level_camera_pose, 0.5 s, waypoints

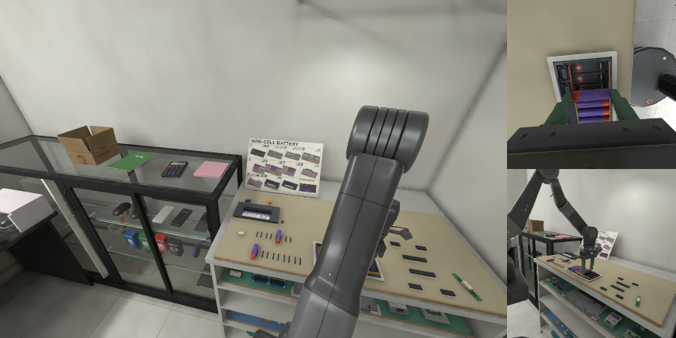R 398 638 470, 0 100 0, -21 0 -98, 64. Base. Camera 1552, 0 50 87, 100 0 0
R599660367500600500479500402064 B500500500

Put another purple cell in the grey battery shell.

R599662367500600500479500402053
